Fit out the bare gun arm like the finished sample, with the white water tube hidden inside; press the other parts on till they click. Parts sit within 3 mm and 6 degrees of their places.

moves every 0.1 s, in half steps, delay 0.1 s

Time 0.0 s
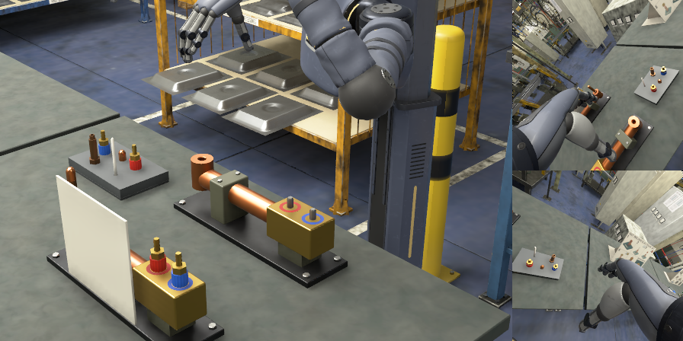C527 R437621701500600500406500466096t515488623i521606624m504606625r487607622l472604602e449609780 L482621609500600500594500534096t515512623i521394624m504394625r487393622l472396602e546630579

hold
Lm500502500
Li498500500m500519499r500511501l500502501
Li496500500m500544485r500542494l502524507
Li495500500m502556462r502564467l506554496
Li496500500m502543456r503553448l507562468
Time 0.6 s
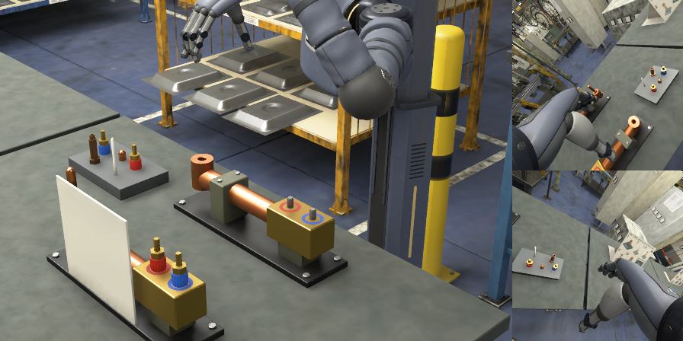C527 R437621701500600500406500466096t515488623i521606624m504606625r487607622l472604602e449609780 L482621609500600500594500534087t515512623i518395624m504426618r487420621l473409608e546630579

Lm502519467r502525452l504540454
Lm501505486l502513464
Lm500502493
Lt500499500i500503501m500500495r500500497l501499494
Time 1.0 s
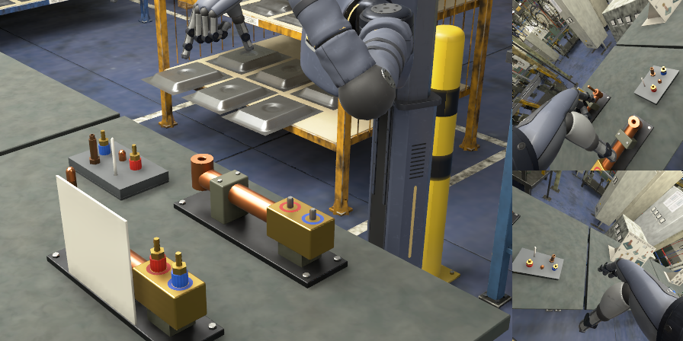C527 R437621701500600500406500466096t515488623i521606624m504606625r487607622l472604602e449609780 L482621609500600500594500534072t515512623i515395624m506456578r490460568l478461564e546630579

R498500505 L490508506t500491501i500514501e500500500
R499500514e505494518 L471524514500502500500t500488501i500516501e506492499
R497500523e510488531 L453538522500504500500t500485501i500514500e506488499
R496500530e515482540 L440548529499506503500t500487500i500512500e498490501
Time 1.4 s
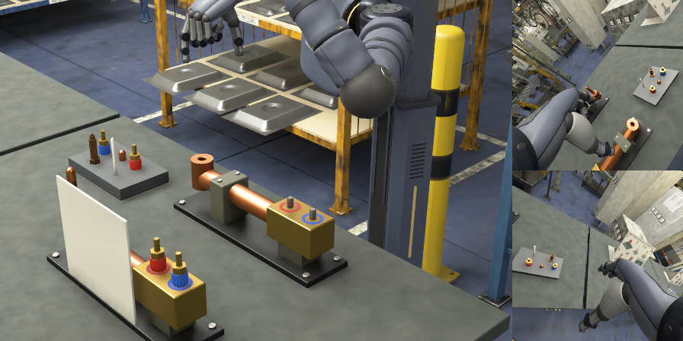C527 R437621702500600500406500466096t515488623i521606624m504606625r487607622l472604602e449609782 L478624610500600500594500533055t515503624i515409625m506456574r490460566l479461560e547630579

R496500534e518482545 L432556534499508503500t500487500i500513500e480504505
R494500538e520484548 L428562536499510503500t500487500i500513500
R492500543e522488552 L426566535499510503500t500488500i500512500
R493500545e521494550 L426566535499510503500t500490500i500511500
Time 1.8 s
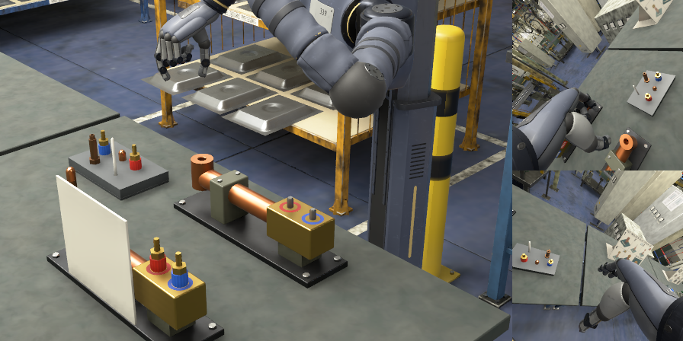C527 R435621710500600500406500466096t515488623i521606624m504606625r487607622l472604602e453606791 L464636617499600499596501527032t515487624i515424625m506456574r490460566l479461560e542630580

R494498547e518504545 L427564537501510502500t500491500i500510500
R494498547e516510541 L427564537501510502500t500491500i500504500
R494500542 L426564535499508503500t500497500e448542527
R494500538 L427564534499508503500t501492498i501510497m500500499r500500499l500500498
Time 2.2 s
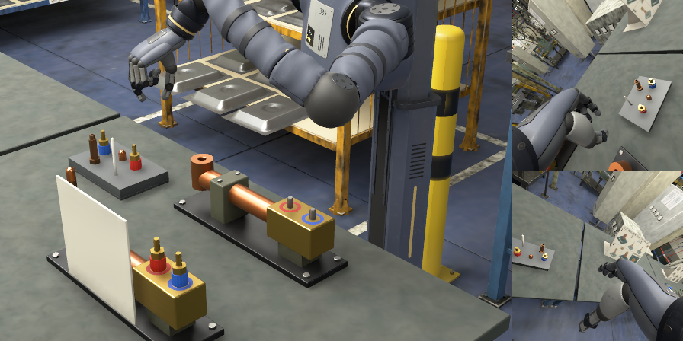C527 R434621720500600500406500466096t515488623i521606624m504606625r487607622l472604602e457606801 L448650625498600500598502520016t515476624i516434625m506456574r490460566l479461560e532636584

R495500535 L429564533500508504500t500498500i500502500m500500501r500500501l500500499
R497500531 L434560530500508504500t499497500i499501500m500500501r500500501
R497500527 L444554527499508503500t499501501i499496501r500500501
R497500523 L454546521499506503500t501487497i502512497m500500498r500500498l501500499
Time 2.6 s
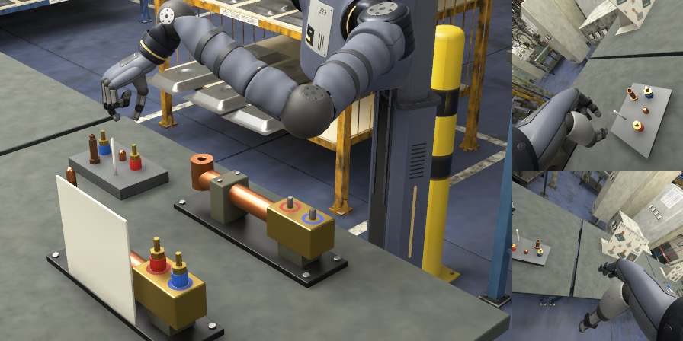C527 R433621727500600500406500466096t515488623i521606624m504606625r487607622l472604602e460608808 L433663632497600500599503514011t515472624i516436625m506456574r490460566l478461559e522644591

R496498518 L466538517499504503500t500499500i500499500m500501500r500499500l501500500
R499498514 L476528511t501489497i501510497m500500498r500500499l500500499
R500498509 L487518505t499505502i498493502m500500501r500500501l500500501
R500500504
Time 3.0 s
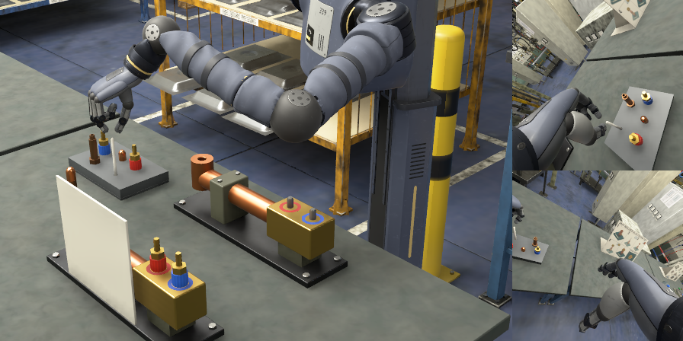C527 R432621731500600500406500466096t515488623i521606624m504606625r487607622l472604602e461609811 L426671635496600499599504511001t516465623i516442623m506457573r490460565l479461559e517648595

hold
hold
L500502500t500501500
L499510503
L500520504
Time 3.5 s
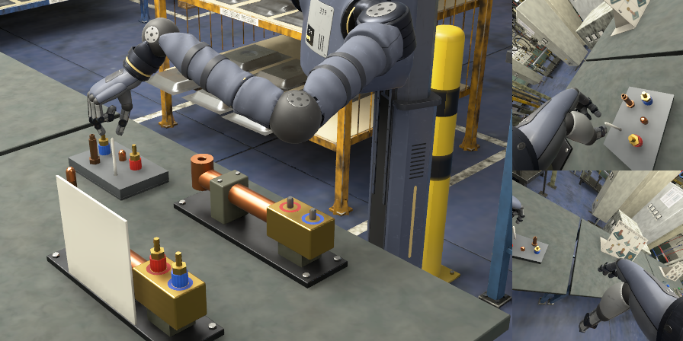C527 R432621731500600500406500466096t515488623i521606624m504606625r487607622l472604602e462610811 L426671635496600499599505512009t515470625i515436625m506456574r490460566l479461560e517648595

L502528503
L501532502
L500528500
L500520500
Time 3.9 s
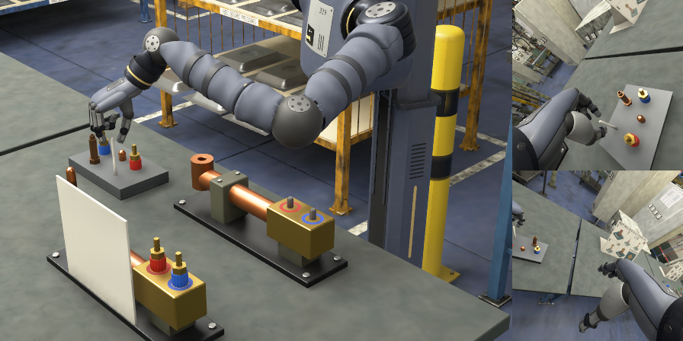C527 R432621731500600500406500466096t515488623i521606624m504606625r487607622l472604602e462610811 L426677636496600499599504512009t515471625i515436625m506456574r490460566l479461560e518651595

L502512499
hold
hold
hold
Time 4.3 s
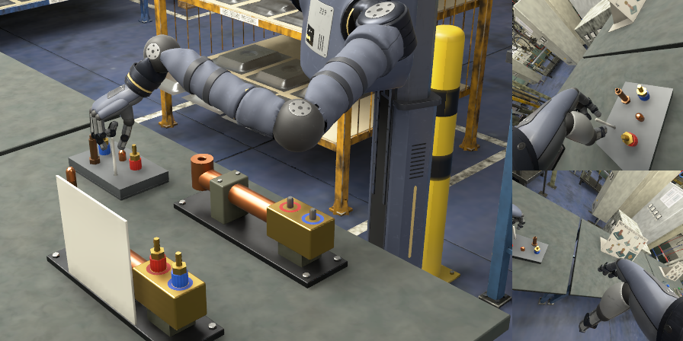C527 R432621731500600500406500466096t515488623i521606624m504606625r487607622l472604602e462610811 L426680636495600499599505512009t515471625i515436625m506456574r490460566l479461560e518653595

Lt500494500i500505500
L501498502
Li501506500
Lt500495500i501506500
Lt500495500i501506500
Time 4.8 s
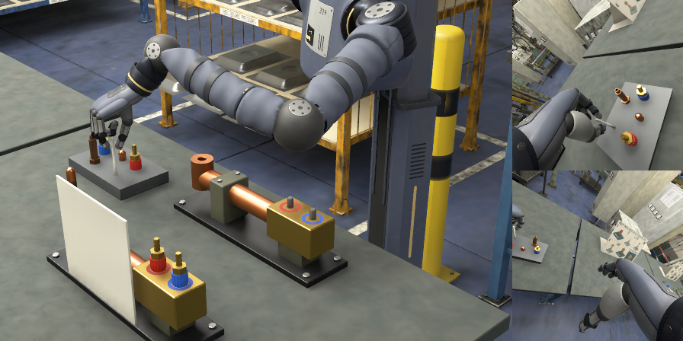C527 R432621731500600500406500466096t515488623i521606624m504606625r487607622l472604602e462610811 L426680636495600499599505512001t515465625i516442626m506456574r490460566l479461560e518653595

Lt500495500i500506500
Lt500499499i500504499
Lt501497498i501504498m500500499r500500499l500500499
Li501504498m500500497r500500498l500500498
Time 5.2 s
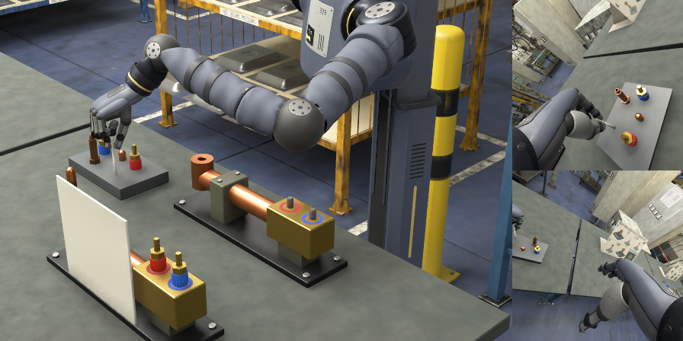C527 R432621731500600500406500466096t515488623i521606624m504606625r487607622l472604602e462610811 L426679636495600499599505512000t514463625i516446626m506456574r490460566l479461560e518653595

Li500501499r500500497
Li500500499m500500497l501500498
hold
hold
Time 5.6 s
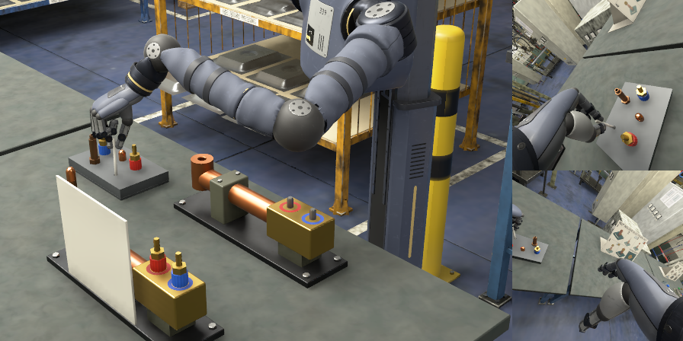C527 R432621731500600500406500466096t515488623i521606624m504606625r487607622l472604602e462610811 L426680636495600499599505512000t515465625i517448626m506456571r490460563l479460557e518653595

Lt501494499r500499499l500500499
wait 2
L500484500
L502466499
L511450496e500472491
L527444487500498500500
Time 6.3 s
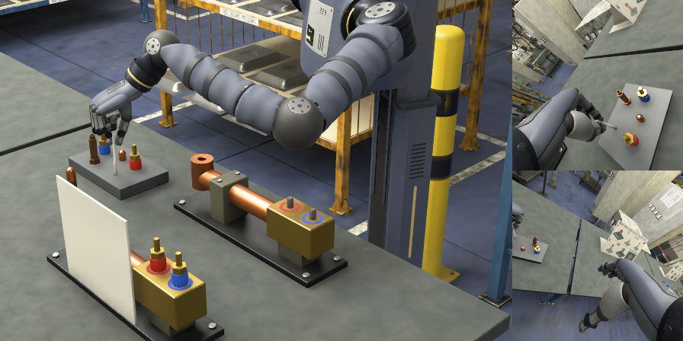C527 R432621731500600500406500466096t515488623i521606624m504606625r487607622l472604602e462610811 L427676636496600499599505512000t515465625i517448626m506456570r490459562l479460556e518651595

L551442476500494500500
L571444467502490499500
L581450461501488497500
L585452459499490498500
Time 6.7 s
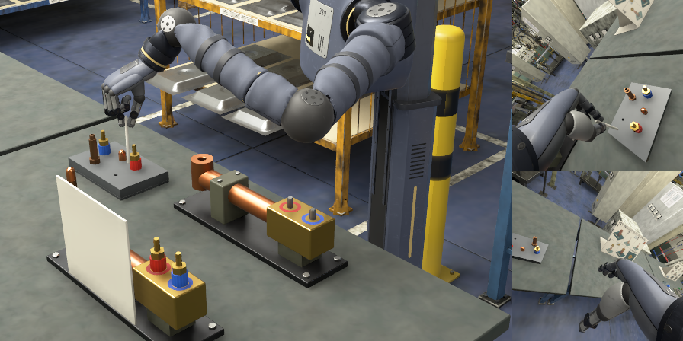C527 R432621731500600500406500466096t515488623i521606624m504606625r487607622l472604602e462610811 L436664631495600500599505516000t515465625i517448626m506456570r490459562l479460556e524646590

L587456458500490500500
L588460460502490499500
L586466461501490497500
L580472462499490498500
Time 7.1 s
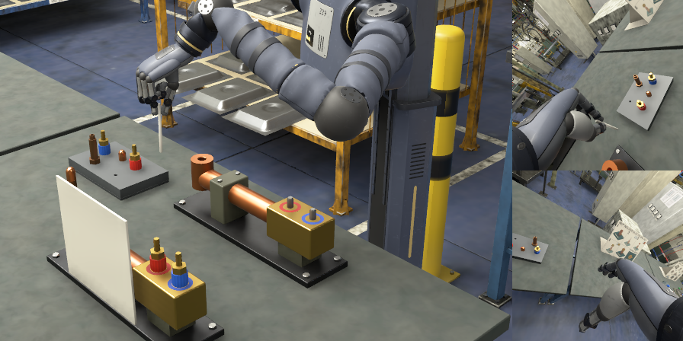C527 R432621731500600500406500466096t515488623i521606624m504606625r487607622l472604602e461610811 L454655623495600499597505523000t515465625i517448626m506456570r490459562l479460556e538641582

L568482466499490498500e572476480
L556492473e566480486
L540504482501496497500e548494491
R500500500 L526512490
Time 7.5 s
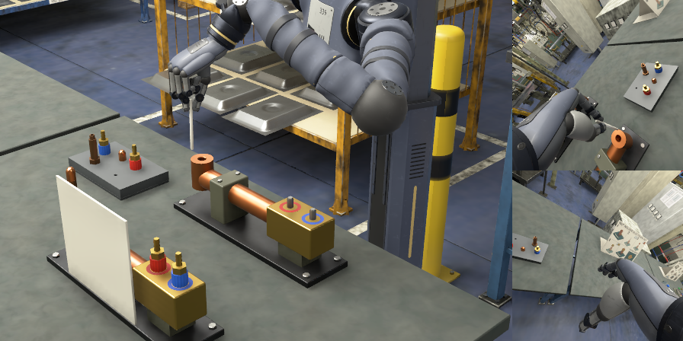C527 R432621731500600500406500466096t515488623i521606624m504606625r487607622l472604602e462609811 L469651616496600498596505529000t515465625i517448626m506456570r490459562l479460556e553637578

L513510495
hold
L500500500
hold
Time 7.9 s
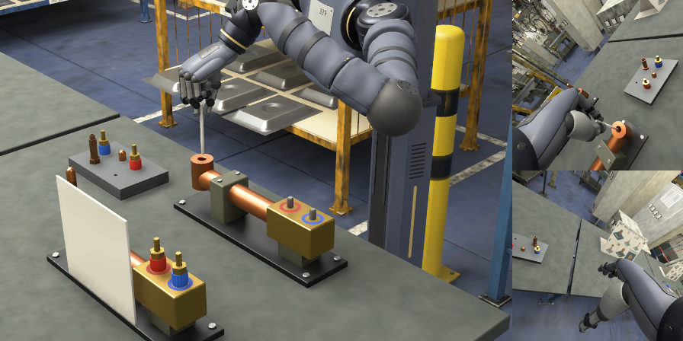C527 R432621731500600500406500466096t515488623i521606624m504606625r487607622l472604602e462610811 L473652614497600499595504530000t515465625i517448626m506456570r490459562l479460556e558637578

hold
L496506497
L494514494502500499500
L495524496
L499528498
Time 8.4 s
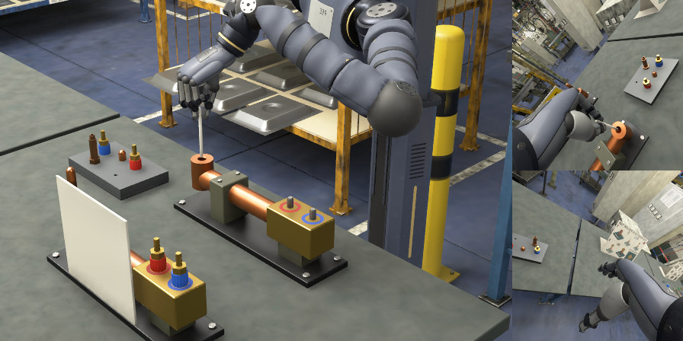C527 R432621731500600500406500466096t515488623i521606624m504606625r487607622l472604602e461610811 L472654613497600499595503530000t515465625i517448626m506456570r490459562l479460556e558638578

L500528500
L500524500
L501522502
L501522502
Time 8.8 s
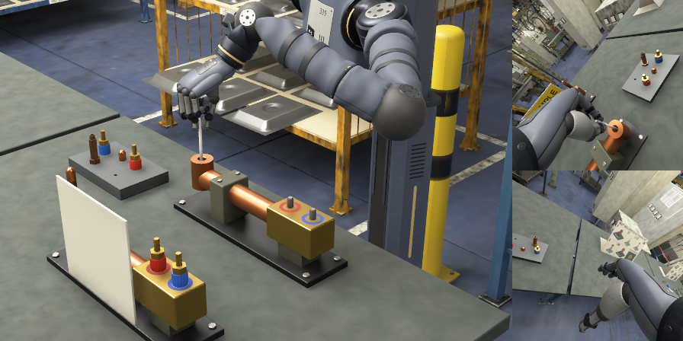C527 R432621731500600500406500466096t515488623i521606624m504606625r487607622l472604602e461610811 L472660613497600499595503530000t515465625i517448626m506456570r490459562l479460556e560639578

L500522500
L500522500
L500518500
L500512500
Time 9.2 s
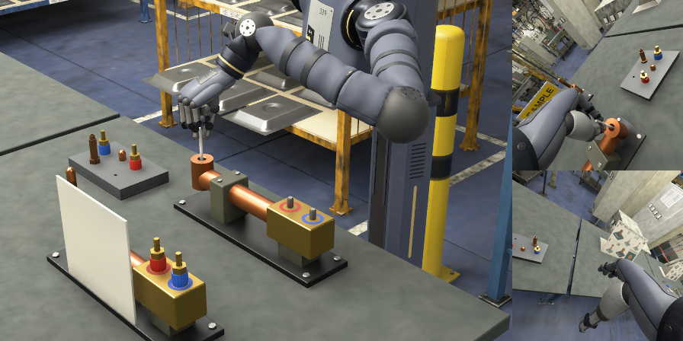C527 R432621731500600500406500466096t515488623i521606624m504606625r487607622l472604602e462610811 L472665614497600500595503530000t515465625i517448626m506456570r490459562l479460556e561641578

L500506500
hold
hold
L502504499t501497499
Lt500501500
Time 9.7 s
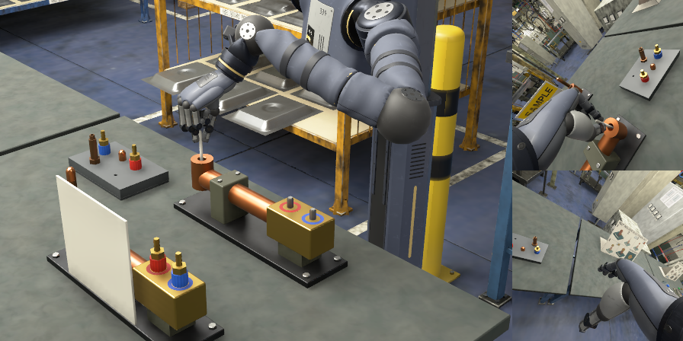C527 R432621731500600500406500466096t515488623i521606624m504606625r487607622l472604602e462610811 L472666614497600499595503530000t515465625i517448626m506456570r490459562l479460556e562641578

Lt500502500i500498501
Lt500502500i499496501
L498498501t500503499i499494501
L498492501t500506499i498485501m500500501r500500501l500500501
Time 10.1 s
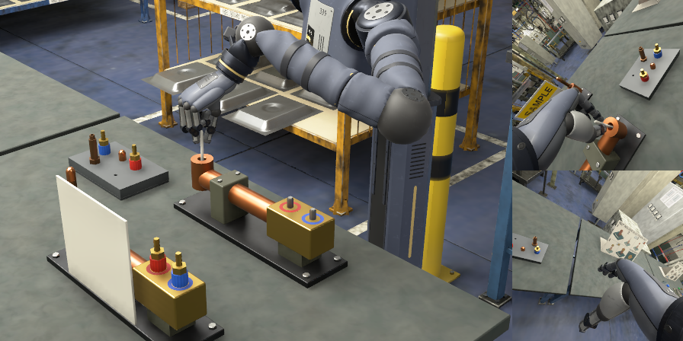C527 R432621731500600500406500466096t515488623i521606624m504606625r487607622l472604602e462610811 L472666613497600500595503530001t515468625i517448626m506456570r490459562l479460556e562641578

L500482500t500510500i498481501m500500502r500500502l500500502
L502472499t500505500i499487499m500500503
L500460500r500500502l500500502
L500454500t500499500i500500499m500500502r500500502
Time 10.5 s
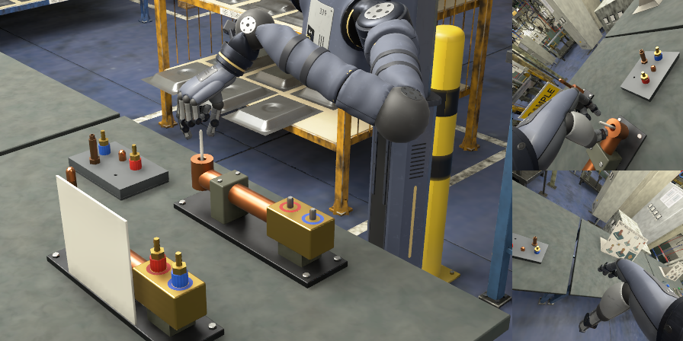C527 R432621731500600500406500466096t515488623i521606624m504606625r487607622l472604602e462610811 L472662613497600499595503530016t515475625i515432626m506456573r490459564l478461558e561640578

L500470500
Lt500499500
L500498500
hold
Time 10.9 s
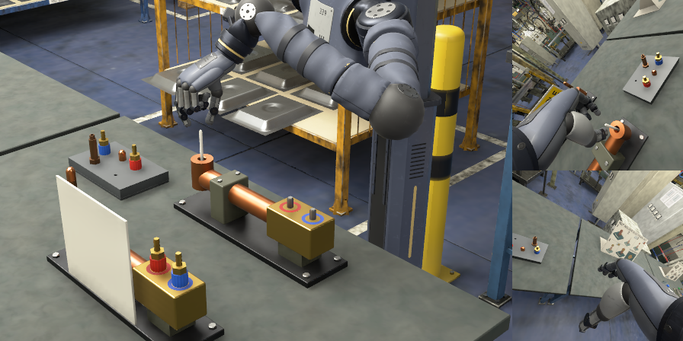C527 R432621731500600500406500466096t515488623i521606624m504606625r487607622l472604602e462610811 L472657613497600499595503530015t515474625i515432626m506456574r490459566l478461559e559639578

hold
Lt500504501i500494501m500500504
Lt500515502i501484502m499499519
Lt500528501i504471501m498472544
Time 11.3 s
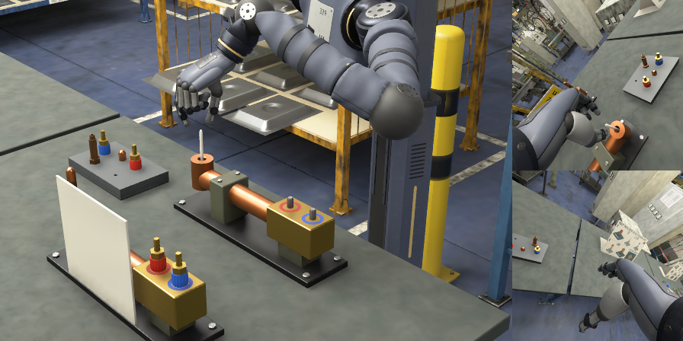C527 R432621731500600500406500466096t515488623i521606624m504606625r487607622l472604602e461610811 L472657613497600499595503530018t515476625i515429626m506457576r490459566l478461559e559639578

Lt501532498i508469498m498449546
Lt501525496i507478496m501441530
Li505489497m502466509
Lm502481500
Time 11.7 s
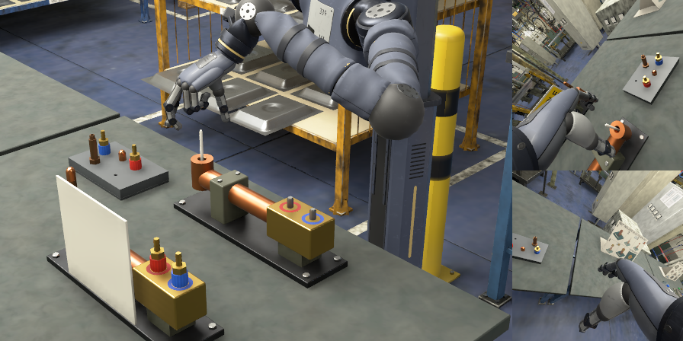C527 R432621731500600500406500466096t515488623i521606624m504606625r487607622l472604602e461610811 L472657613497600499595503530093t515509624i522397625m505405626r490459566l478461559e559639578

hold
hold
L482492513500502500500t500489502i500506501m500507500
L460486527500504500500t500482502i500513501m500512500
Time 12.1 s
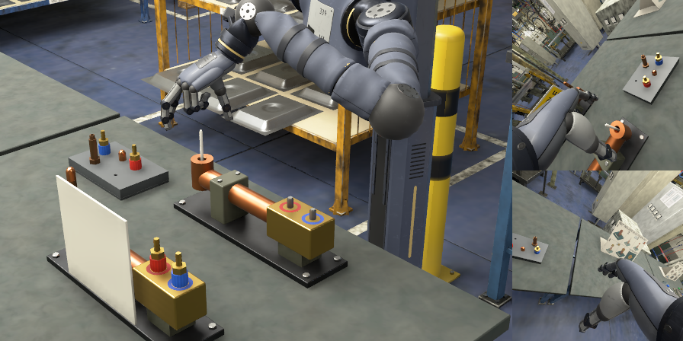C527 R432621731500600500406500466096t515488623i521606624m504606625r487607622l472604602e462610811 L472657613497600499595503530096t515512623i524395625m506394625r490459566l478461559e559639578

L436494541500508500500m500512500
L418510550500512500500t499488500m500512500
L412522556498514501500t499490500i500507499m500512500e410510528
L412528556498514501500t500487500i500510500m500512500e412512536
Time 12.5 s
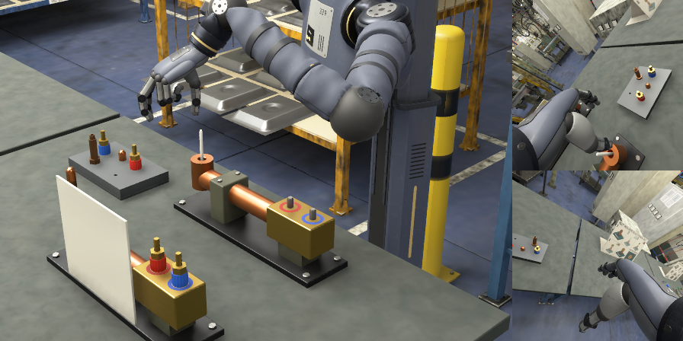C527 R432621731500600500406500466096t515488623i521606624m504606625r487607622l472604602e461610811 L457657623497600500597503523070t515494625i523408626m506409625r490459566l478461559e543641581

L412528556499512503500t500488500i500511500m500512500e415518541
L411534559501512502500t500490500i500511500m500512500e422516541
L410536557499514503500t500491500i500511500m500512500e427516546
L411536554499514503500t500498500i500512500m500505500
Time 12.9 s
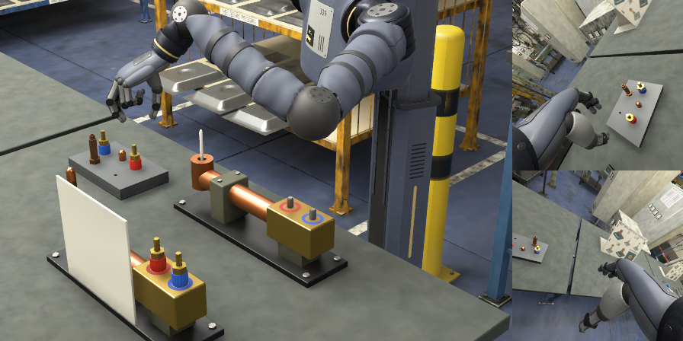C527 R432621731500600500406500466096t515488623i521606624m504606625r487607622l472604602e461610811 L439663635497600500599503514042t515480625i523422626m506425626r490459566l478461559e525644589

L417538553499512503500t500497500i500506500m500505500
L423538550499512503500t500499499i500501499m500502499
L434534542499510503500t500496499i500500499m500503499r500500499l501500499
L445532533501508502500t500498500i500502500m500501500r500501500l501500500
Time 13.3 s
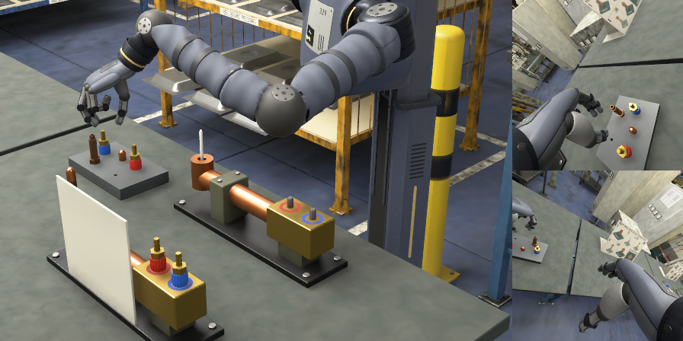C527 R432621731500600500406500466096t515488623i521606624m504606625r487607622l472604602e461610811 L421671646497600499600503504031t515476624i523429625m506431625r490459566l478461559e511647600

L461526524t500498500i500504500m500501500r500500499l501500499
L475520516501502502500i500503500r500500498l500500499
L488512507t500501500i500501500r500500501l500500501
Lt500501500i500499500
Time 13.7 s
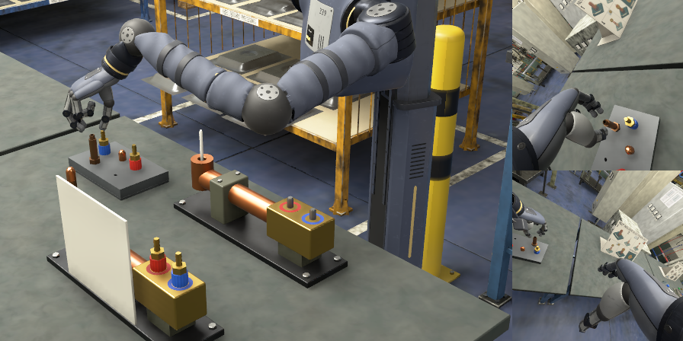C527 R432621731500600500406500466096t515488623i521606624m504606625r487607622l472604602e462610811 L413676651496600500600504501027t515474624i523433625m506432625r490460564l479460558e505649607

hold
hold
L503510501
L501522502499500503500
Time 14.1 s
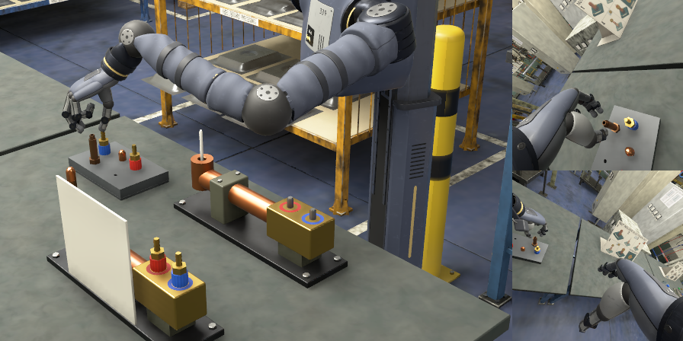C527 R432621731500600500406500466096t515488623i521606624m504606625r487607622l472604602e462610811 L413676651496600500600504501028t515475624i523432625m506432625r490460566l479461560e504650607

L500536500
L500544500500500500500
L502548499
L500544500e506514499
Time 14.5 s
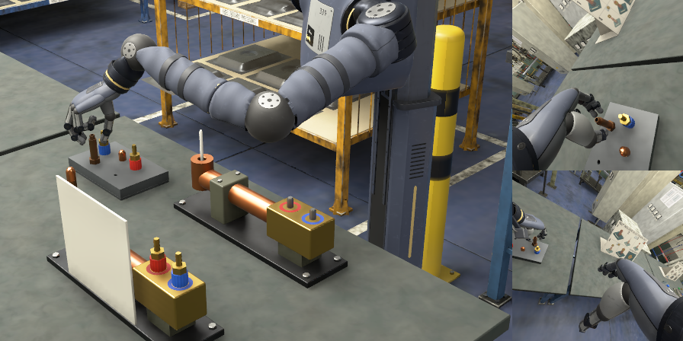C527 R432621731500600500406500466096t515488623i521606624m504606625r487607622l472604602e461610811 L413685651495600500600505501028t515475624i523432625m506432625r490460566l479461560e506654607

L500534500
L500524500
L502514499
hold
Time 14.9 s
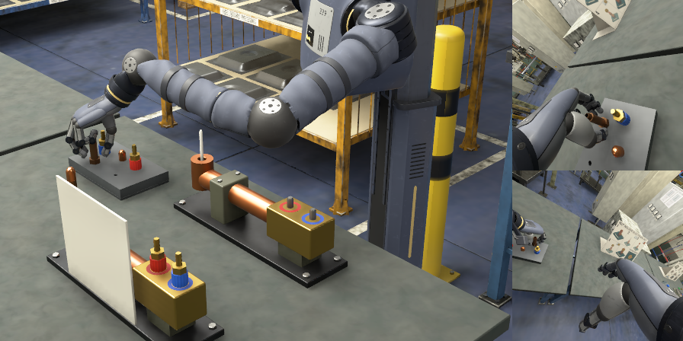C527 R432621731500600500406500466096t515488623i521606624m504606625r487607622l472604602e461610811 L413691651495600500600505501028t515475624i523432625m506432625r490460566l479461560e507656607

L500500500
hold
Lt500496500i500503500m500503500
Lt500495500i500504500m500504500
Li500504500
Lt500496500i500504500m500504500
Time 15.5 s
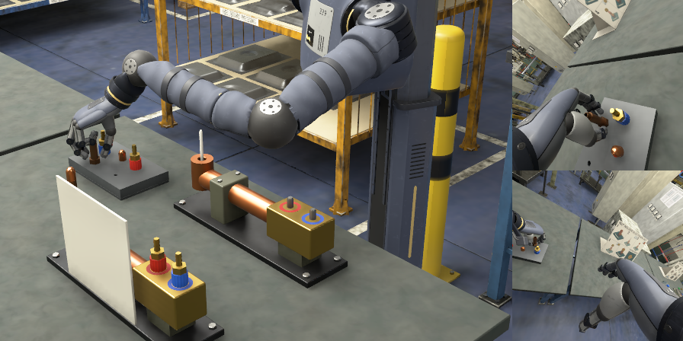C527 R432621731500600500406500466096t515488623i521606624m504606625r487607622l472604602e461610811 L413692651495600500600505501022t515472624i523435625m506435625r490460566l479461560e507657607

Lt500496500i500504500m500504500
Lt500496500i500504500m500504500
Lt500496500i500504500m500504500
Lt500496500i500504500m500504500
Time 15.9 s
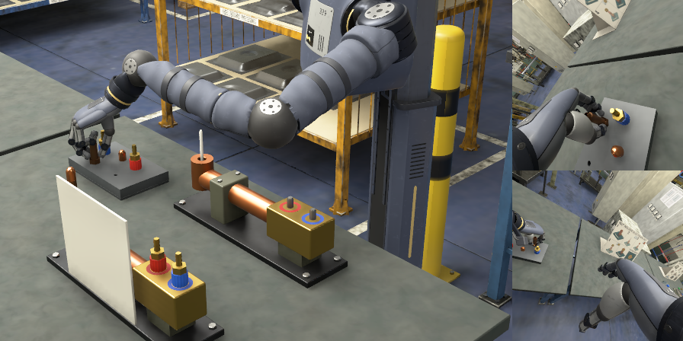C527 R432621731500600500406500466096t515488623i521606624m504606625r487607622l472604602e461610811 L413692651495600500600505501013t515467624i523439625m506439625r490460566l479461560e507657607

Lt500501500i500505500m500504500
Lt500501500i500505500m500499500
Li500505500
Lt500495499i500500499m500502500r500500499
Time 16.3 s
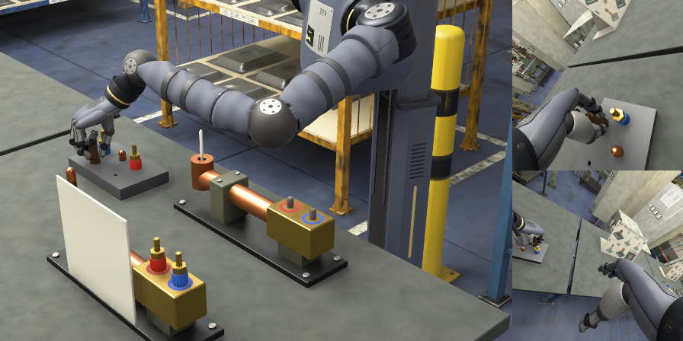C527 R432621731500600500406500466096t515488623i521606624m504606625r487607622l472604602e461610811 L413691651495600500600505501011t515468625i524444626m506441625r490460566l479461560e507657607

Lt501489498i499501499m500505499r500500498l500500498
Lt501491498m500504499r500500497
L500496500t500494498r500500497l501500497
L500484500t500494498i500503499m500504498r500500497
